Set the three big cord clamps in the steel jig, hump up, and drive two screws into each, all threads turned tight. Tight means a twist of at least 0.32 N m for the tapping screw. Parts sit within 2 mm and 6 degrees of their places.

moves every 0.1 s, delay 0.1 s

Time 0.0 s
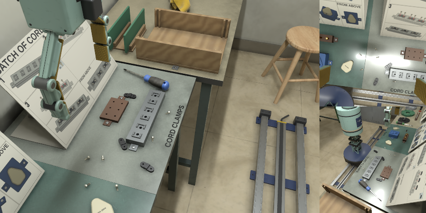C546 R458605368500600500530500595176e524453297

hold
R504500508500501500500
R510501520500502500500
R515504531500502500500
R518508538500503500500
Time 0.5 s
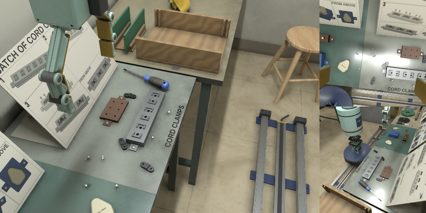C546 R462605376500600500532500595176e525455301

R519512542500504500500
R520516542500504500500
R520519541501504500500
R520522542502504500500
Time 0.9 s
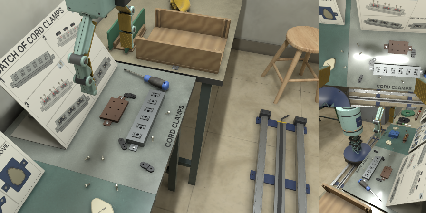C546 R470612394500600498537502593176e527462315

R521527542502503500500
R520531542502503500500
R517530536502503500500
R513525527502503499500
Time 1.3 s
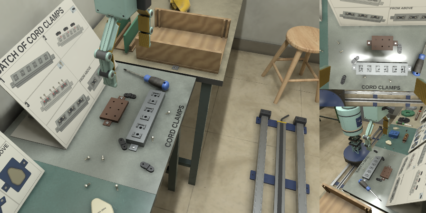C546 R479624412499600498542502591176e528473329

R508514516
R503506507
hold
R499500499502500500500
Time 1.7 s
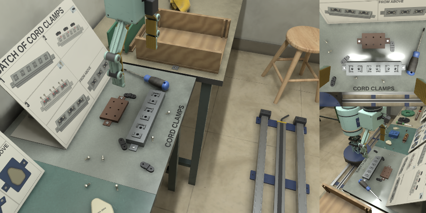C546 R481628416500600499543501590176e528476333

hold
R500500499501500500460
R497507493500494500460
R492517483500485500460
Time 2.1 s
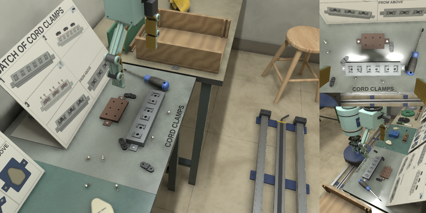C546 R481629416500600500542500591176e528475332

R487528474500478500460
R485536468500473500460
R485541467500472500460
R485542467500472500460
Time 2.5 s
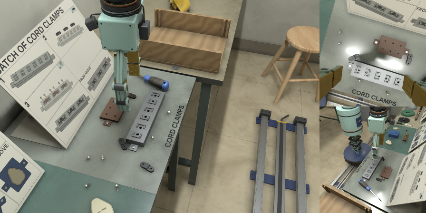C546 R475645402500600500502500600126e521478330

R485542467500472501460
R485542468500473501460
R488537474500478500460
R492527482500485500471
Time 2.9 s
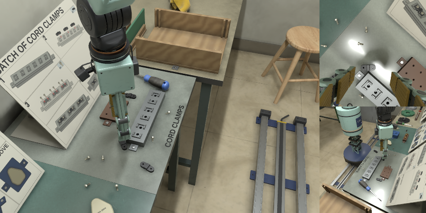C546 R468663389501600501463499593068e511484330

R496516490499492501500
R499506497499497501500
hold
hold
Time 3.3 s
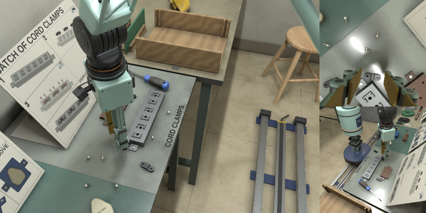C546 R467667386500600501456499590054e509486331

R500501500
R499506500
R499512500
R499515501
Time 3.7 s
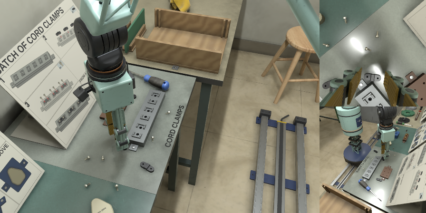C546 R467670386500600500456500590054e508488332

R500513501
R500509500
R500507500
hold
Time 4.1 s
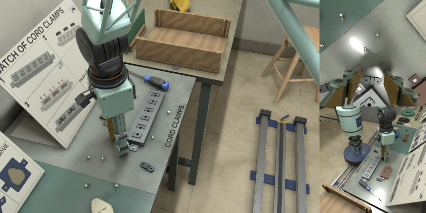C546 R467674386500600500456500590054e507491334

R500501500
hold
hold
R500500500500500500460
R500500500500500500460
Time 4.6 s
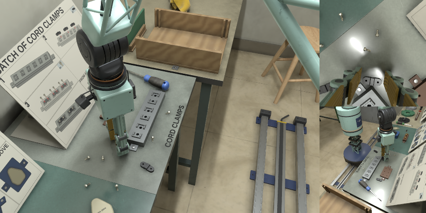C546 R467674386500600500456500590054e507491334

R500500500500500500460
R500500500500500500460
R500500500500500500490
R500500500500500500490
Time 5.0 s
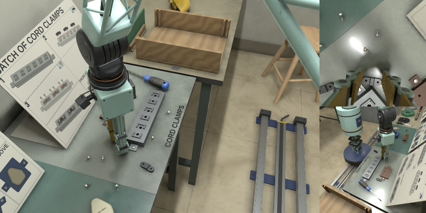C546 R467674386500600500456500590043e507491334

R500500500500500500490
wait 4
R499499500
R498497499
R495497497
R491498494
R488501493
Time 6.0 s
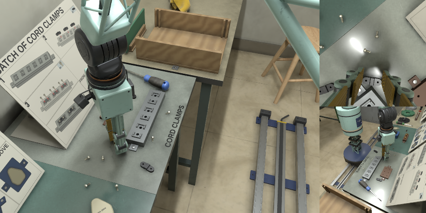C546 R465673386500600500456500590043e505491333

R488502494
R492503496
hold
hold
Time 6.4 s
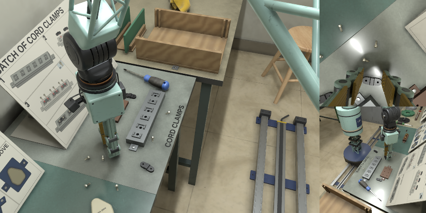C546 R461674383501600501456500590043e503492332

hold
hold
R500501500500500500510
hold
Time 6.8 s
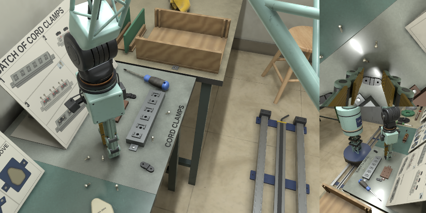C546 R461674383500600500456500590043e503492332

R500500500
hold
hold
hold
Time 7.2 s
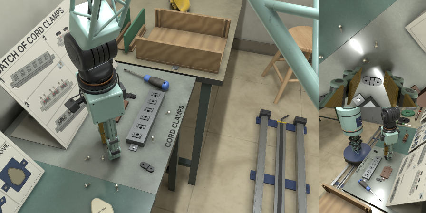C546 R461674383500600500456500590054e503492332

R500495500
R500490500500498500500
R501489500500488500500
R501491501500477500500
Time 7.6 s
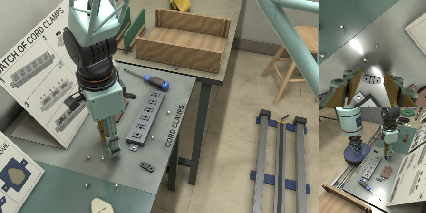C546 R461671383500600501453499588054e504490331

R502492502500468500500
R502493502500463500500
R502495501500461500500
R502496501500460500500
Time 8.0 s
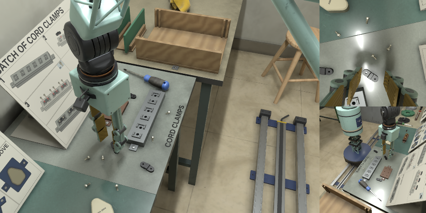C546 R462668384499600501412499548054e506488330

R503496501500460499500
R503498501500461499500
R502499501499461500500
R502500501499462500500
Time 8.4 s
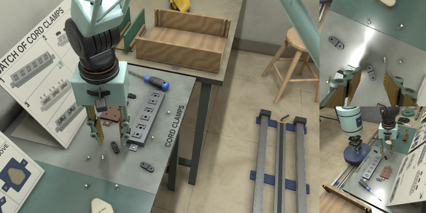C546 R464667384500600500401500489054e507487330

R502502501500470500500
R501503501500480500500
R501502501500490500500
R500501500500497500500
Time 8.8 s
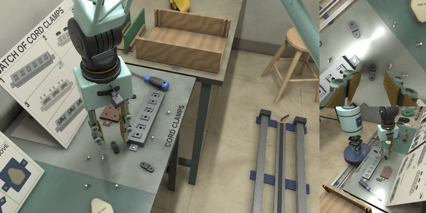C546 R464668385500600500410500457054e507487330

hold
hold
R500500500500500500478
hold
hold
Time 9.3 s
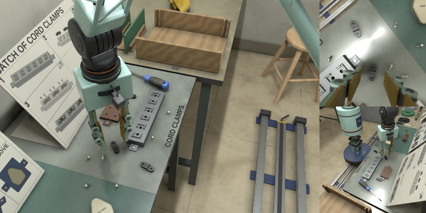C546 R464668385500600500410500456050e507487331

hold
R500501500
R500506500
R500510500
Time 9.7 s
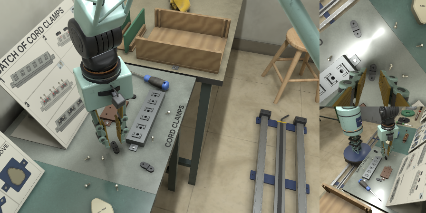C546 R464668385500600500410500456032e507488331

R500512500
R500510500
R500508500
R500506500
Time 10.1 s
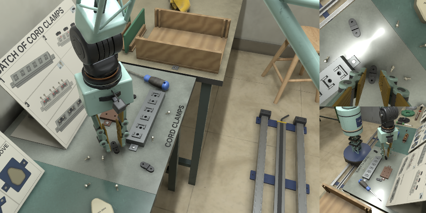C546 R464673385500600500410500456032e505491333

hold
hold
hold
hold
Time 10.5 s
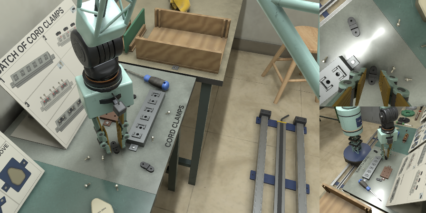C546 R464674385500600500410500456032e505492333

R500500500500501500468
hold
hold
hold
hold
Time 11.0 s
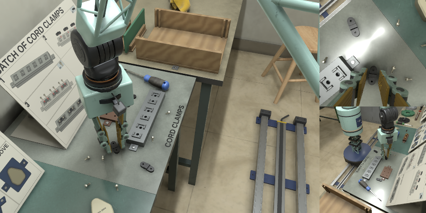C546 R464674385500600500410500457017e505491333

hold
hold
hold
R500497500
R501493501500501500500
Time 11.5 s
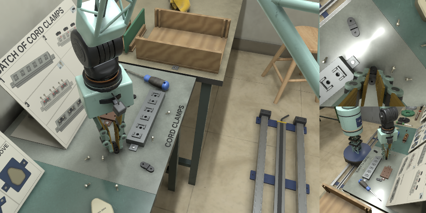C546 R464674385500600500410500457016e505491333

R506486504500507500500
R512482508500514500500
R520480514500523500500
R526483518500531500500
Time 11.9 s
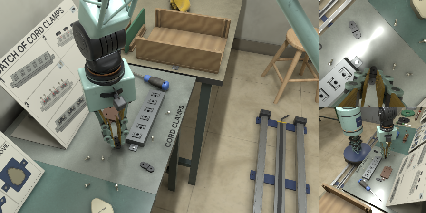C546 R468667387499600500404500471016e511486332

R529489519499535500500
R527494519500533499500
R520502515500524499500
R512508508500515499500
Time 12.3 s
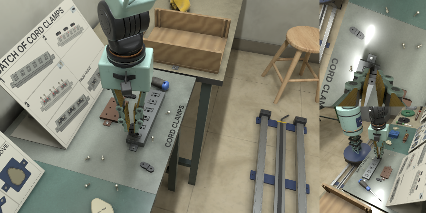C546 R480663395499600500402499520016e519485336

R505507504501507499500
R501502501501502499500
R500499500
hold
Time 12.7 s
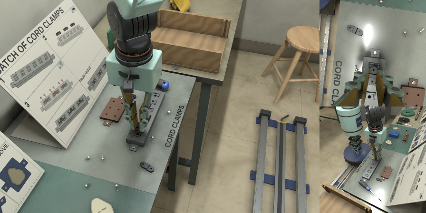C546 R482665397499600500405500530016e519486337

R500500500
R500503500
R500507500
R500507500
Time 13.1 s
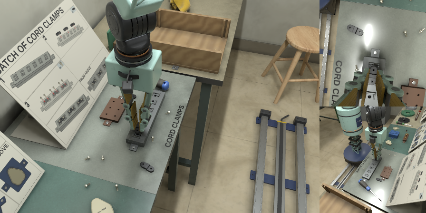C546 R482666397500600500405500530016e519486337

R500506500
R500504500
R500503500
hold
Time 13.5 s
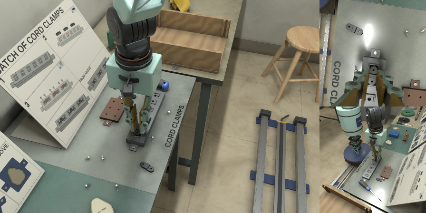C546 R482668397500600500405500530016e518488339

hold
R500501500500500500516
hold
hold
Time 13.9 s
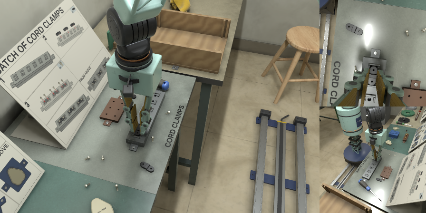C546 R482669397500600500405500530022e518488339

hold
hold
hold
R500495500
R500491499500502500500
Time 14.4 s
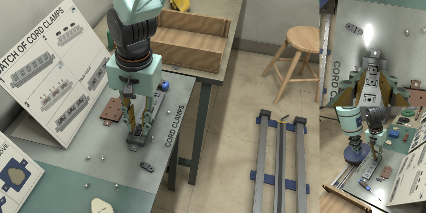C546 R482669397500600500405500530032e518488339

R502488492500513500500
R504488485500526499500
R505490481500534499500
R504494480500537500500
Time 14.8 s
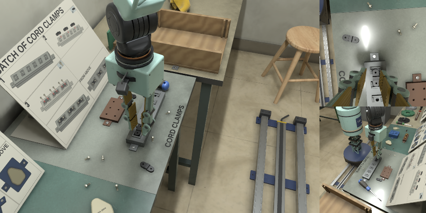C546 R483663391500600501420500560032e520482334

R504499479500538500500
R505499479499538500500
R505500480499538500500
R505502479499538500500
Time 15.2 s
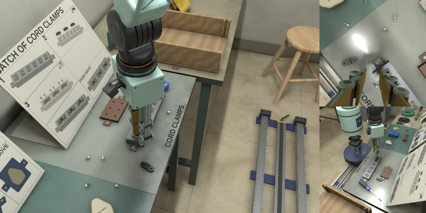C546 R485663383500600501460499592032e520478330

R505502478499538500500
R505503479499538500500
R505505480499538500500
R505507480499537500500
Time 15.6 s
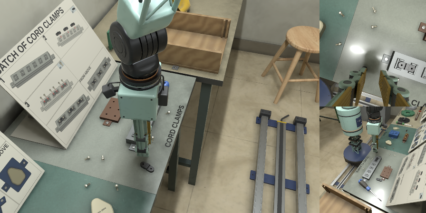C546 R487664373500600501525499597032e519475326

R504510484499530500500
R502511488499522500500
R501508494499511499500
R501502498
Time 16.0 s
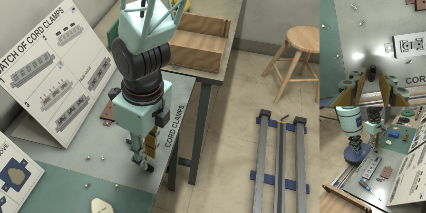C546 R488668367500600501556499583032e517476326

R500499500499500500500
hold
hold
R500505500
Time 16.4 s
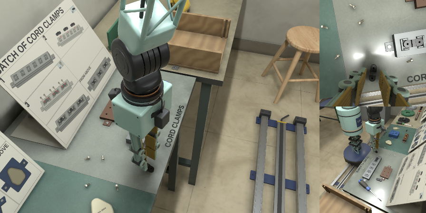C546 R488668367500600500556500583032e517476326

R500510500
R500512500
R500510500
R500508500
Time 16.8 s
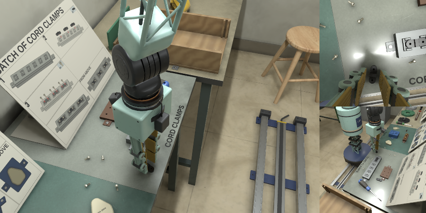C546 R488672367500600500556500583032e516480329

R500506500
hold
hold
hold
R500500500500500500468
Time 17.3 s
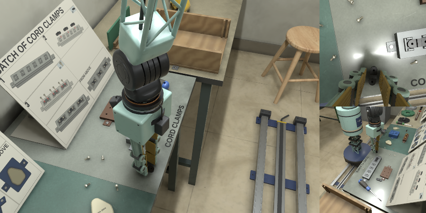C546 R488674367500600500556500583032e515481330

hold
hold
hold
hold
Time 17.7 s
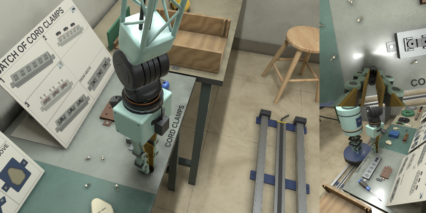C546 R488674367500600500556500583016e515481330

hold
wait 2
R500497500
R500493501500501500500
R500485507500506500500
